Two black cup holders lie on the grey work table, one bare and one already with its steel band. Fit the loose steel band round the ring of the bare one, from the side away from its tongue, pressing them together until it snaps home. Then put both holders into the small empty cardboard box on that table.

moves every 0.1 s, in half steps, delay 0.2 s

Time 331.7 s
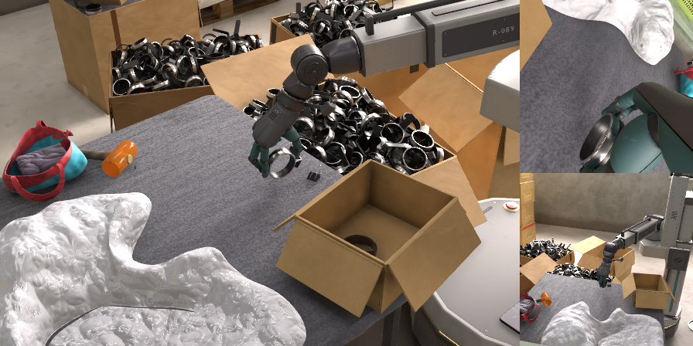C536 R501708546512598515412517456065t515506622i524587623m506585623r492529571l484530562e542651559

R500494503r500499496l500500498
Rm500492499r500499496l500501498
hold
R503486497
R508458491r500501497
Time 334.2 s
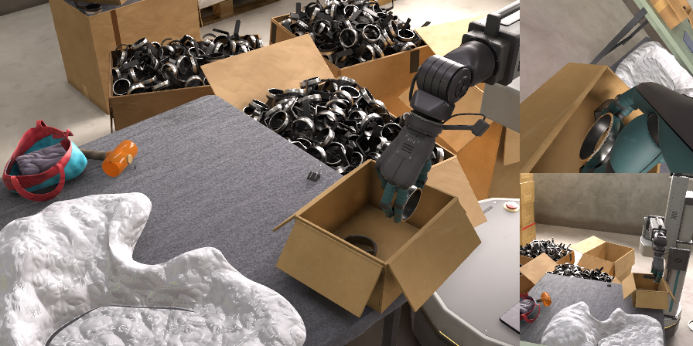C536 R556696485506598518432517429065t515506622i524587623m506586623r492529564l483531557e588641515

R500562503
R500542503
R500528503
R500522503
R500516503
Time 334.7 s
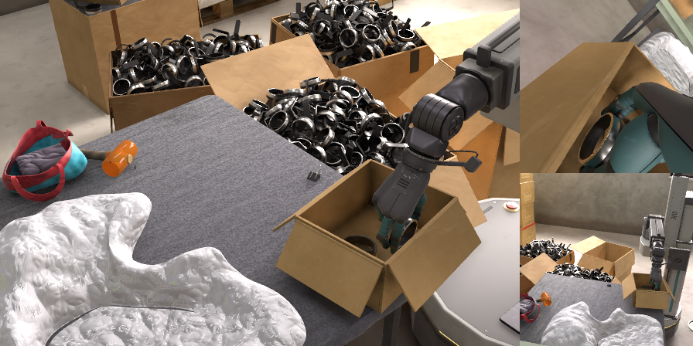C536 R556712485506598518432517429065t515506622i524587623m506586623r492529564l483531557e588653515

Rt502520498i499491501
hold
R502498501
hold
Rt501510500i499494501m500496500
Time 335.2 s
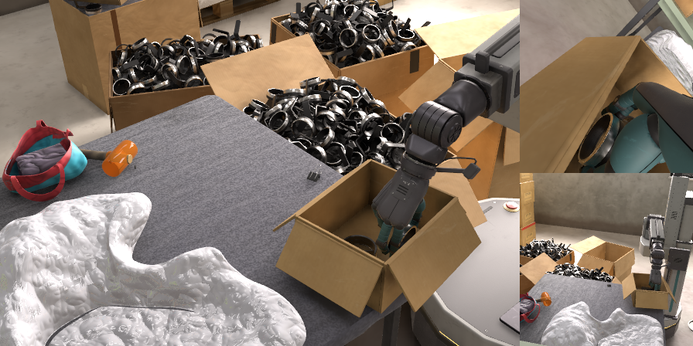C536 R557714485506598518432517429065t515506622i524588623m506586623r492529564l483531557e588655515

Rt499500500i500499500m501500500r500500499
Rt500499500i500501500m500501500r500500499
Rr499500500
Rt500500499m500501500r499500500
Ri500501500m500501500r500500499
Rt500496500i500504499m500505500r500500501l500500501
Rt500492500i500508498m500509500r500500503l500500502
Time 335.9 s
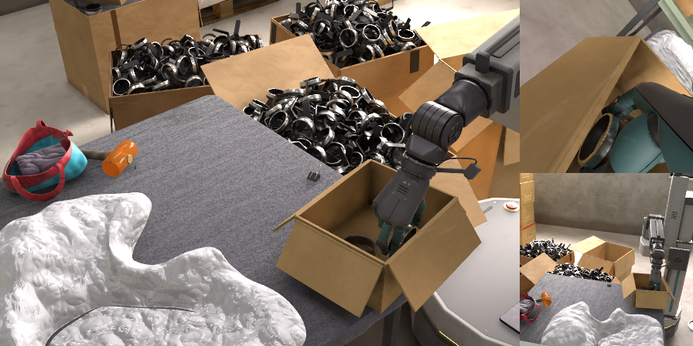C536 R557714485506598518432517429071t515503622i524590623m506588623r492529565l483531557e588655515

Rt500494500r499502509l500500509
Rt500498500i499503499l500500506
Rr499501506l500501508
Ri500499500r500501503l500501506
R500484503r500501503l500501506
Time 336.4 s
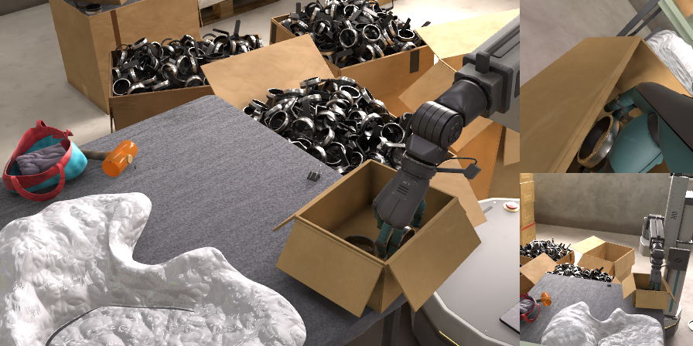C536 R557714485506598518432517429084t515497622i524597621m506597623r491530574l482531565e588655515

R500458503r500501502l500501502
R499430502r500500501l500501502
R500410503
R500400503
R500396503
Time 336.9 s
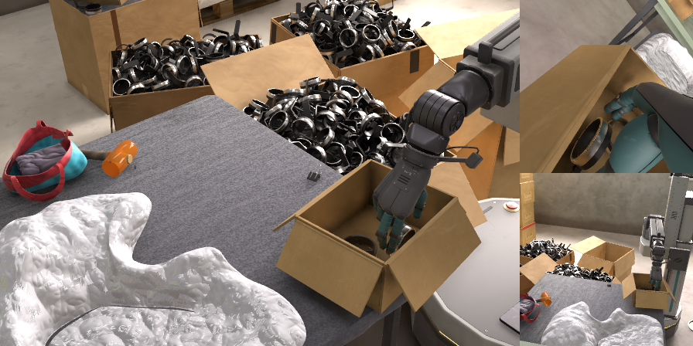C536 R556703485506598518432517429084t515498622i524597621m506597623r491531578l482532569e588645516

R500398503
R500398503
R499406502
R499422502
R500448503
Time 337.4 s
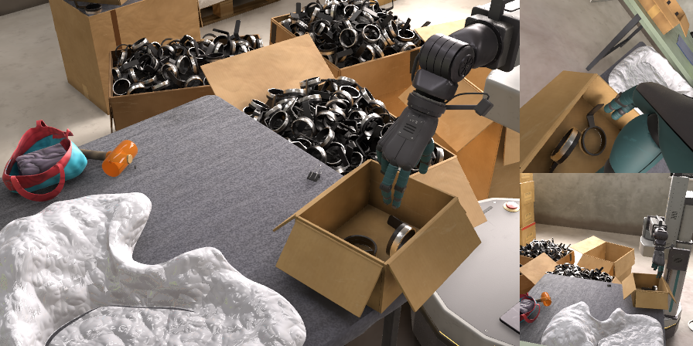C536 R556674485506598517432517428084t515498622i524597621m506597623r491531578l482532570e588623516

R500476503
hold
hold
hold
hold
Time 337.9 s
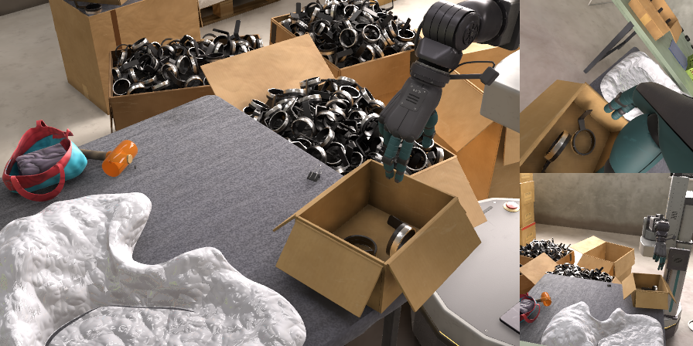C536 R556668485506598518432517428084t515498622i524597621m506597623r491531578l482532570e588618515

hold
hold
hold
hold
hold
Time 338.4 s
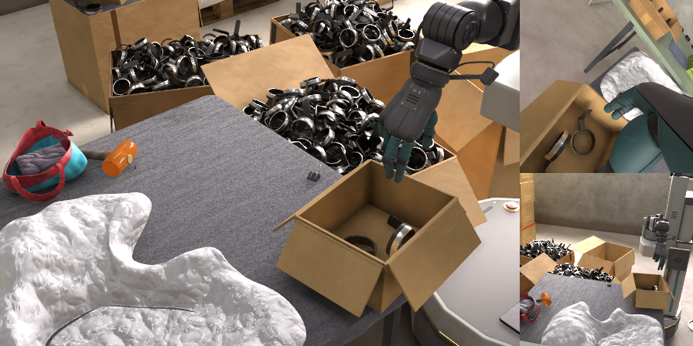C536 R556668485506598518432517428084t515498622i524597621m506597623r491531578l482532570e588618515

hold
hold
hold
hold
hold
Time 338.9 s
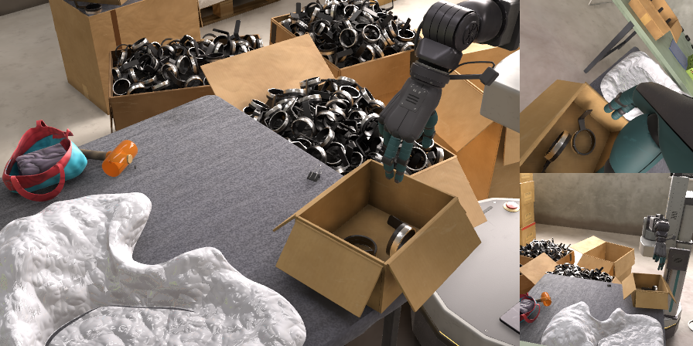C536 R556668485506598518432517428084t515498622i524597621m506597623r491531578l482532570e588618515

done
